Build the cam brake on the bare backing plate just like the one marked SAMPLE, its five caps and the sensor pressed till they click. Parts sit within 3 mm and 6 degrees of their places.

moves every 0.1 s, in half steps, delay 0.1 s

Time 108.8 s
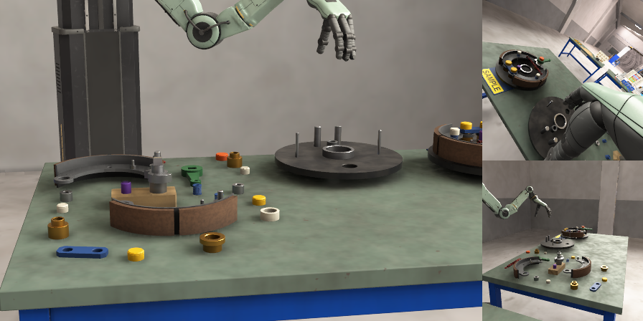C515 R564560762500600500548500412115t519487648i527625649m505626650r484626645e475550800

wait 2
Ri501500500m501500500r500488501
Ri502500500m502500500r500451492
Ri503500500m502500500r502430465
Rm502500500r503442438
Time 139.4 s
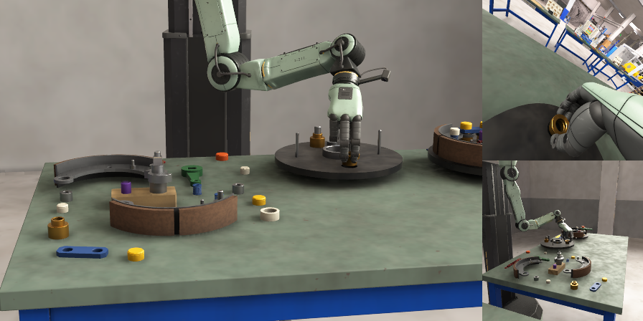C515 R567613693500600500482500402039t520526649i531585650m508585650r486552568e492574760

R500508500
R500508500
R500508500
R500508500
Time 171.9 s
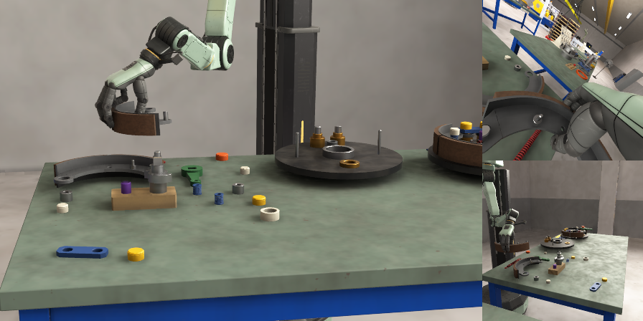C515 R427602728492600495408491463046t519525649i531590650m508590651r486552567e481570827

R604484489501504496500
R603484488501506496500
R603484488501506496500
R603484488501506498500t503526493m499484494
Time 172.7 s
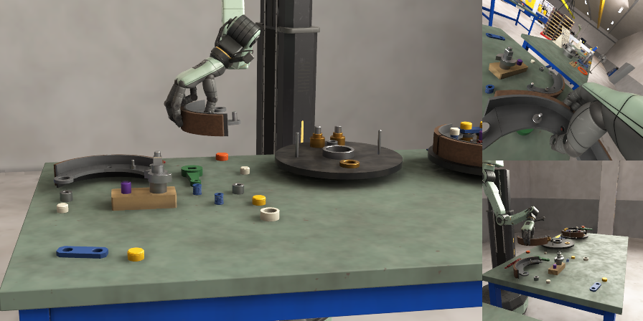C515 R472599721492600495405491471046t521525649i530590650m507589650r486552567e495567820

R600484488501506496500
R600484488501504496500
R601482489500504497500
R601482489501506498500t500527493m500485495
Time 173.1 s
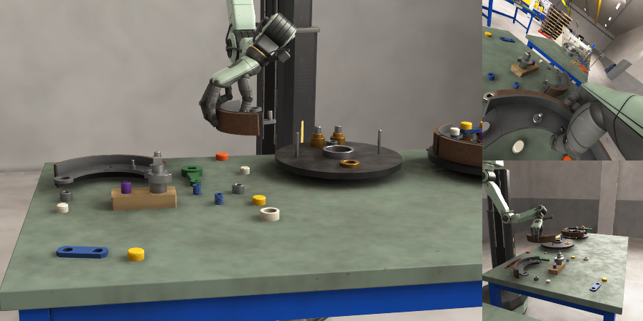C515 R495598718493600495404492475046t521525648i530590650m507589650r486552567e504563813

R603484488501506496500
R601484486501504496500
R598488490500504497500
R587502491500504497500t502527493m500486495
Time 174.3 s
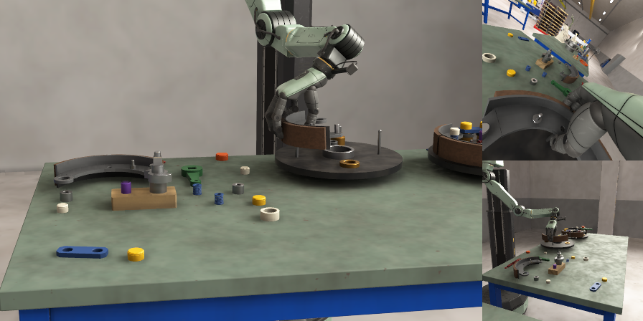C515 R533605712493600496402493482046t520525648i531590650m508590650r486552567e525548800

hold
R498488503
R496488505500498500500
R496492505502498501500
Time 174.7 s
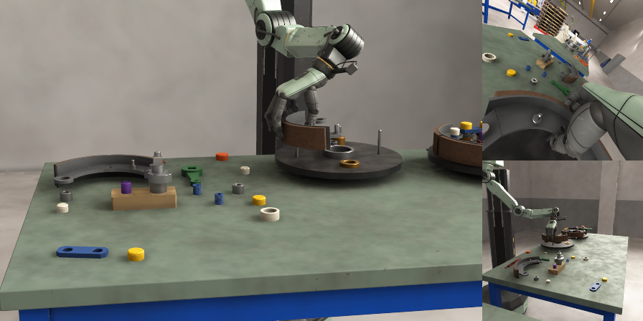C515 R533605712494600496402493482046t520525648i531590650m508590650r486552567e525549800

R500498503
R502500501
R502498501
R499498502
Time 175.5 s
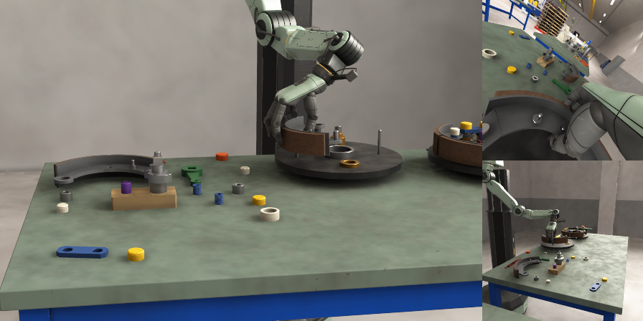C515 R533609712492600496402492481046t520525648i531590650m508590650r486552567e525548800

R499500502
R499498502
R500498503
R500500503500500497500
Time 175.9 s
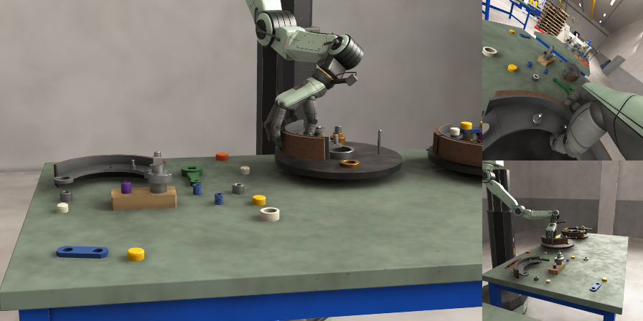C515 R533611712492600496402492481046t520525648i531590650m508590650r486552567e525548800

R500498503
R499494502
R499492502500502497500
R500490503500506497500
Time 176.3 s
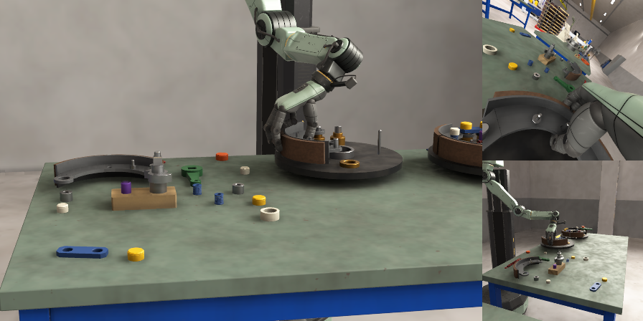C515 R533613712493600496402492481046t520525648i531590650m508590650r486552567e525548800

R500488503500506500500
R502490501
R502490501500498503500
R502490501499496504500
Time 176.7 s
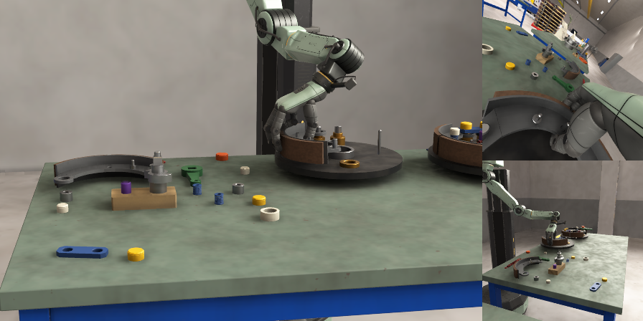C515 R533613712492600497402492484046t520525648i531590650m508590650r486552567e525547799

R502492501500498507500
R502498501501500506500
R502500501
R500496503500500500500
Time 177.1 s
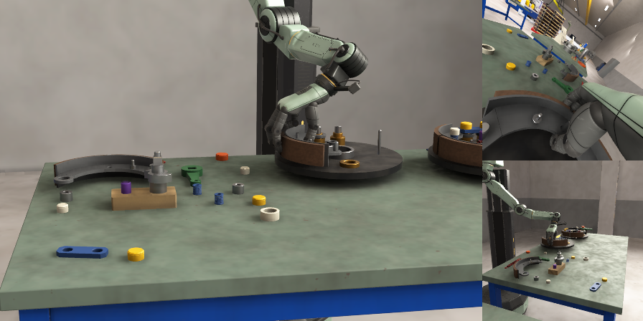C515 R533614712487599497402487482046t521525648i531590650m508590650r486552567e527545797

hold
hold
hold
R499500502500500500500t500514497i499493499m500493498
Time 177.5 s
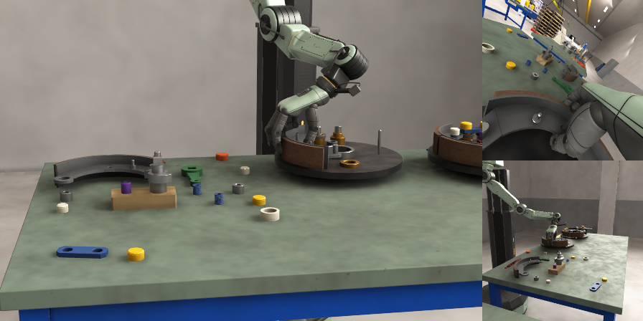C515 R533615712486599497403486482045t521526648i531590650m508590650r486552567e528545797

R500498500t500499500i500499500m500499500
Ri500501500m500501500
R500496503i500501500m500501500
R500496503t500501500i500501500m500501500
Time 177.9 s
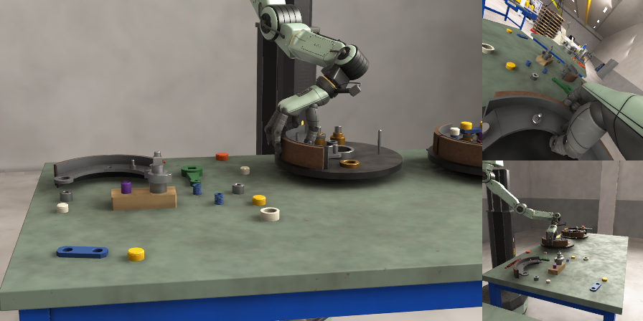C515 R533615712486599497403486483050t520523649i531591650m508591650r486552567e528544797

Rt500500499i500501500m500501500
Rt500496500i500505500m500505500r500500501
R499498502t499490500i500509500m500509500r500498505
Rt499490500i500507499m500506499r500499506
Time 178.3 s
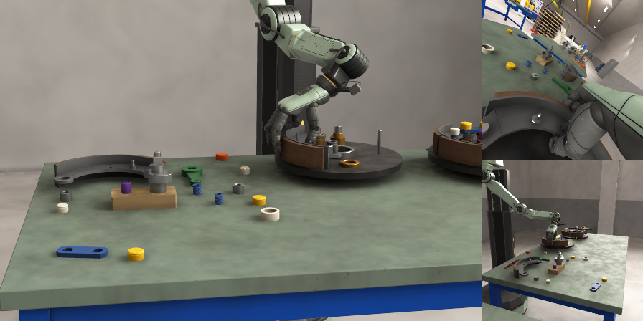C515 R533614712486599497403486482056t520520648i531595650m508595650r486552568e528544797

Rt499495500i500502499r500499506
Ri500499500m500499500r500499506
Rr500499505
Rr500499504
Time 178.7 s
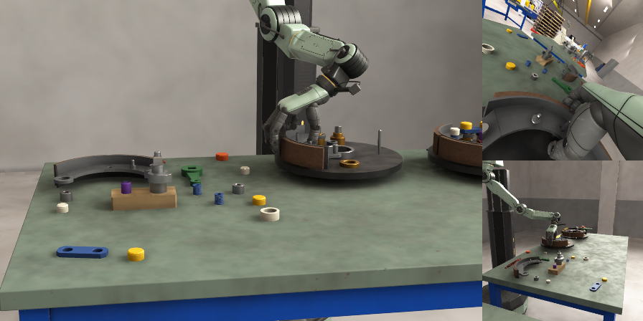C515 R533614712486599497403486482067t519513648i531599650m508599650r487549576e528544797

R499502502r500499503
hold
hold
hold
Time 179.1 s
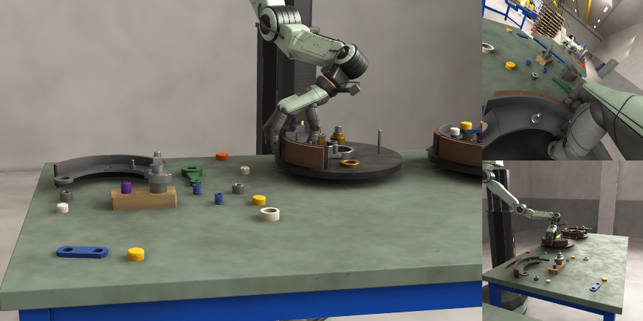C515 R532615713486599497403486482067t519513648i531599650m508599650r487548580e528545797

R500476500t500498500i500502500m500502500
R500450500
R490430500500496500500
R478420499500492500500
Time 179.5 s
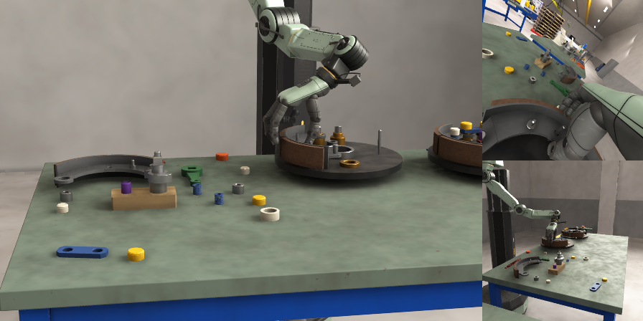C515 R532607712487599497403486482070t519512648i531601650m508600650r487548580e527546798

R456434494500484500500
R430464489501474498500
R410486486501466498500
R392500483501458498500
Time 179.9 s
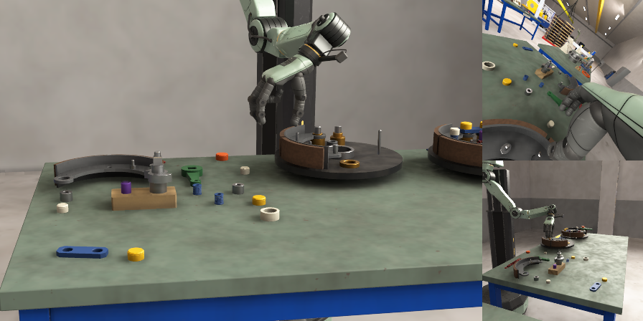C515 R521596711489599495406488467070t519511648i531601650m508600650r487548580e520553804

R379510483501452498500
R373514481501450498500
R372514480501450498500
R375514480501452498500
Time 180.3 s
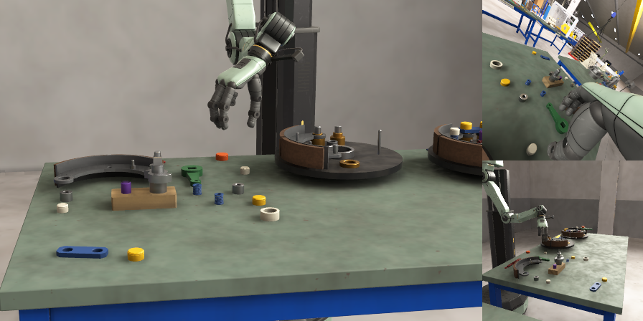C515 R495597707493600494425491435070t519511648i531601650m508600650r487548580e503564814

R376514481500452500500
R381512482500454500500
R388512482500456497500
R391512482500456497500
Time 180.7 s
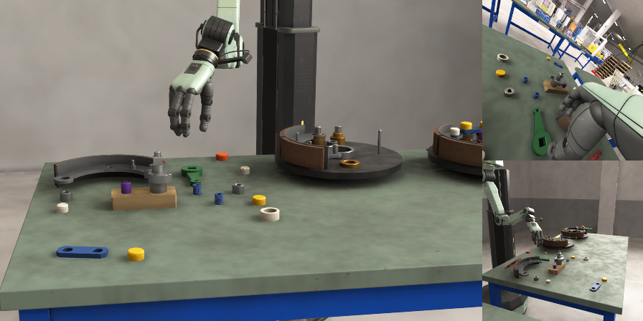C515 R468600703496600494453493412070t519511648i531601650m508600650r487548580e489567819

R391512482500458500500
R391512482500458500500
R393510482501458498500
R393510482503460500500
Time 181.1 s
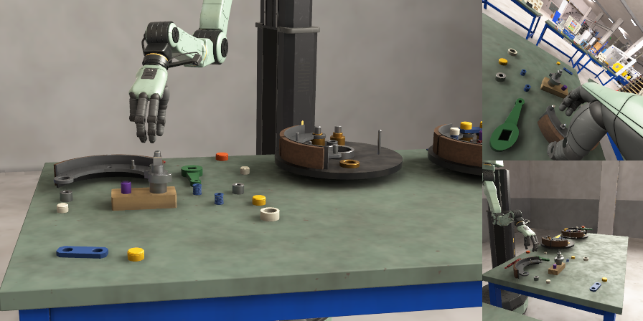C515 R445603700499600495484494401070t519511648i531601650m508600650r487548580e476563814

R402512483502464501500
R415514486500466500500
R433516489501474498500
R456520494500484500500
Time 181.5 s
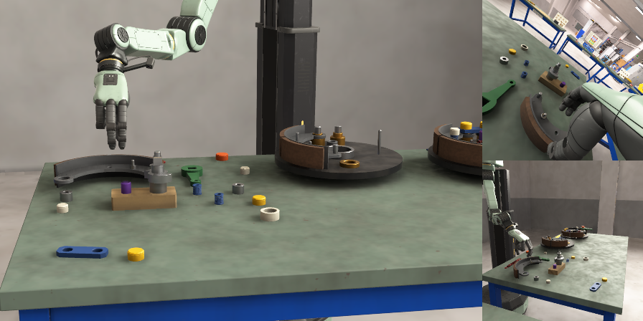C515 R424606697500600496512496401070t519511648i531601650m508600650r487548580e460553804

R480520497500492500500
hold
R500500500
hold
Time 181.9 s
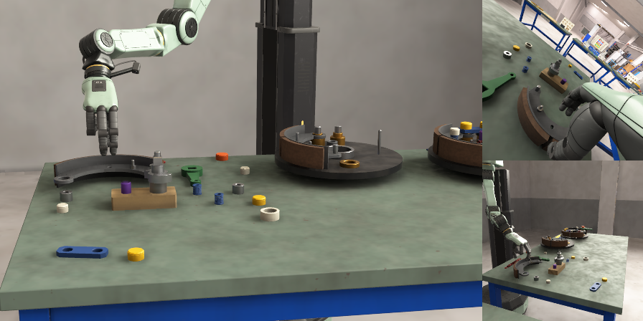C515 R420609696501600497517497402070t519511648i531601650m508600650r487548580e454547800

hold
R499522502
R499544502
R498556499
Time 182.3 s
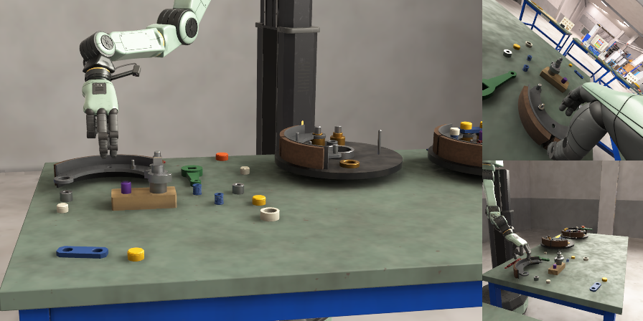C515 R420613696501600497517497402070t519511648i531601650m508600650r487548580e454547800

R498554499
R500546500
R499534502499498502500
R500516500
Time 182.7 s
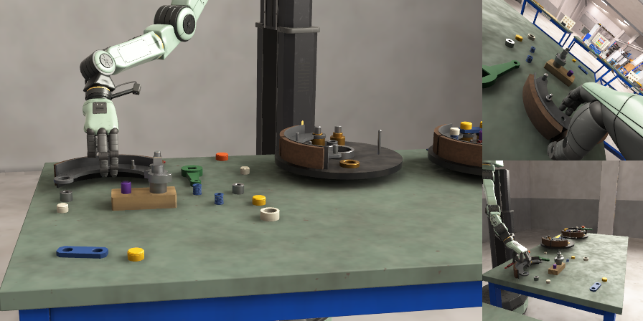C515 R420624696501600497517497402070t519511648i531601650m508600650r487548580e452545798

hold
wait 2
Rt500503500i500498500m500498500
Rt500506500i500495500m500495500
hold
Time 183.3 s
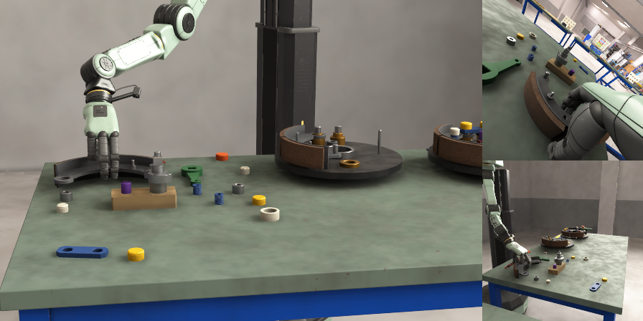C515 R420625696500600496518496402070t519512648i531600650m508600650r487548580e452544797

Rt500505500i500495500m501495500
Rt500504500i500495500m501495500
Rt500504500i500495500m500495500
Rt500503500i500495500m500495500
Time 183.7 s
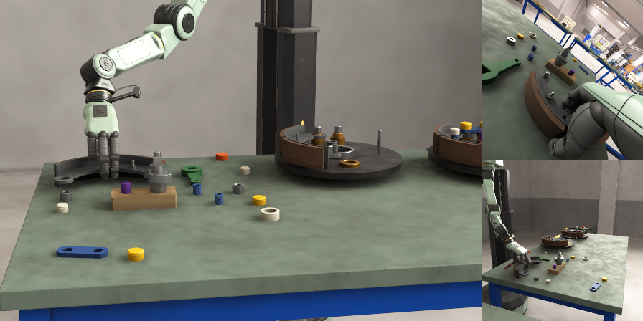C515 R420625696500600496518496402056t519518648i531594650m508593650r487548580e452544797

Rt500499500i500495500m500495500
Rt500498500i500495500m500495500
Rt500501500i500499500m500499500
Rt501510499i500496499m500496498r500500498
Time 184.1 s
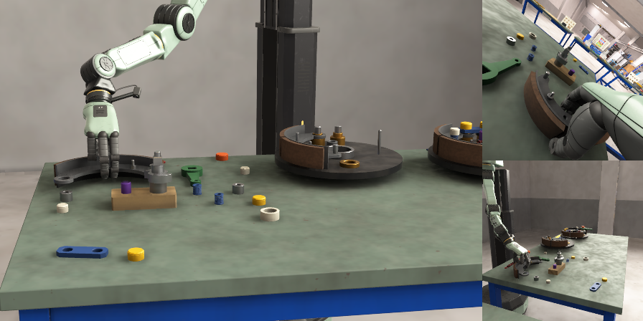C515 R420625696500600496518496402051t519518649i531589650m508588650r487548580e452544797

Rt501519497i499492498m500493497r500500496
Rt501524496i499489498m499490497
Rt501521496r500500496
Rt501522496i499487498m499489497r500500497
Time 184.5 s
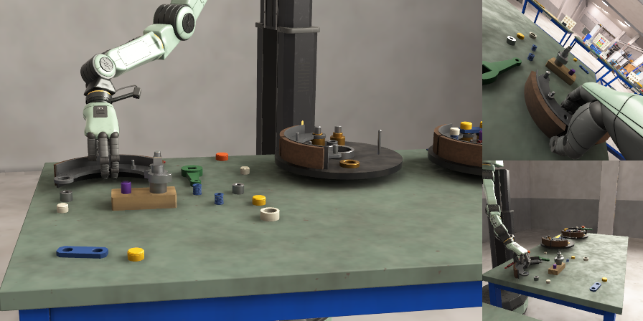C515 R420625696500600497518497402045t520522648i530588650m508586649r487548576e452544797

Rr500500497
Rt500522496r500501497
Rr500501497
hold
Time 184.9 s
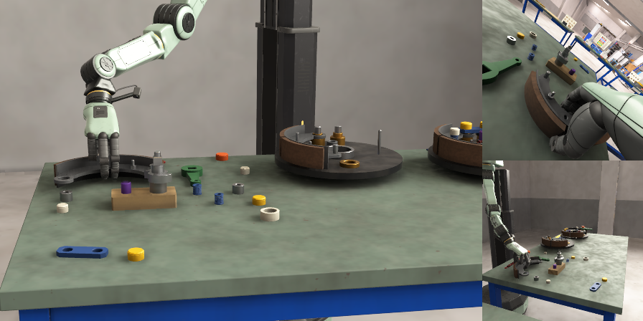C515 R420625696500600497518497402044t520523648i531587650m508584649r487549573e452543797

R499494502r500501497
R498490499
R500480500498506499500
R503466502497514500500m500491497r500502498
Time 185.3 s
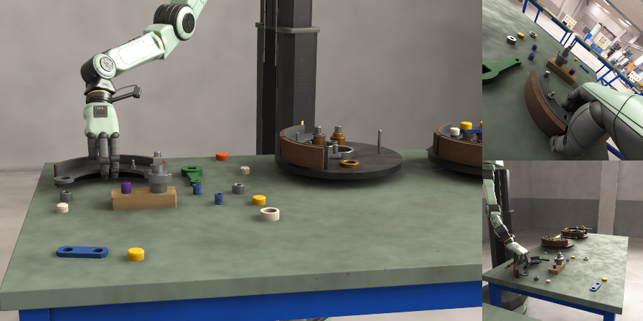C515 R420625696500600498518498402044t520523648i531587650m508584649r487550569e452544797

R508450503496522499500
R511436506496528499500
R514424508497532500500
R514418508497538500500
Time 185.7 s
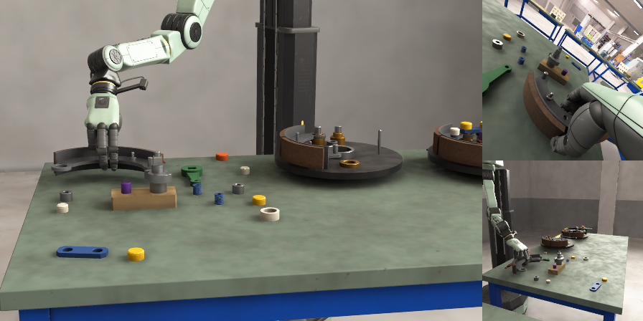C515 R421618697500600497502497400044t518522649i531587650m508584649r487552567e458552803

R515414507497546500500
R516414509497550500500
R517412511497550500500
R516420509497542500500
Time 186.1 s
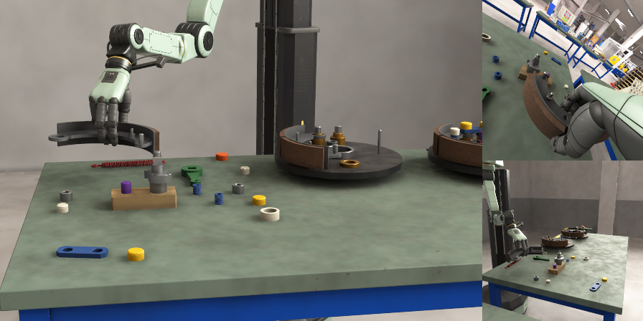C515 R425603699500600496469497405044t518522649i531586650m508584649r487552567e466558809

R512438507499532502500
R508458503499520502500
Rt503523495
R500484500
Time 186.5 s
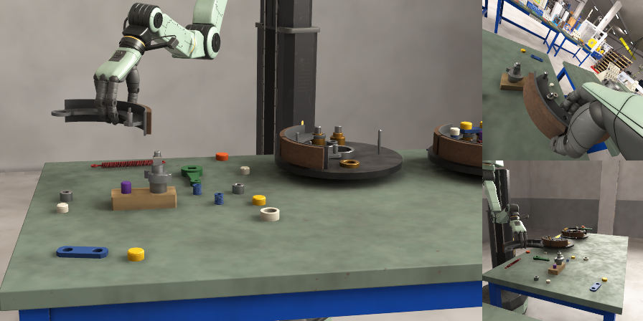C515 R427592700499600496446496416044t518522649i531586650m508584649r487552567e470559808

hold
hold
B497500500
R500488503 B490500500
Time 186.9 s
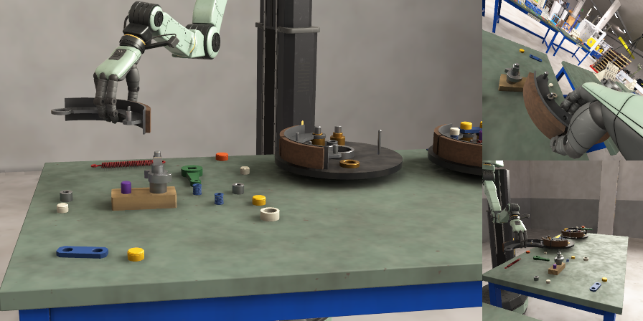C515 R427591700499600496446496416044t519522649i531586650m508584649r487552567e470559808

B480500500
R506484505499500502500 B470500500
B460500500
R506486505 B453500500
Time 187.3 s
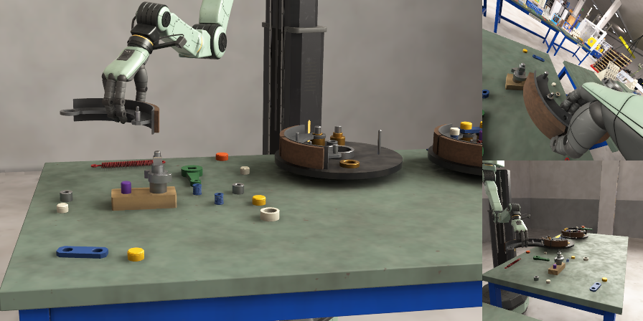C515 R434592703499600497445497416044t519522649i531586650m508584649r487552567e478558811

B447500500
R502488504 B444500500
B443500500
B444500499
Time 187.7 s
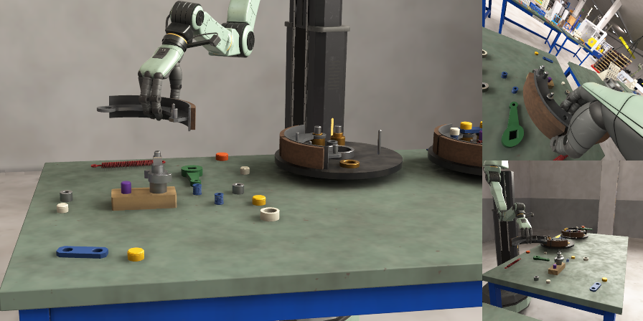C515 R455592712499600497446497416044t519522649i531586650m508584649r487552567e499558820

B447500499
B452500500
Rt504523495m500492498 B459500500
R497490500497500500500 B467500500
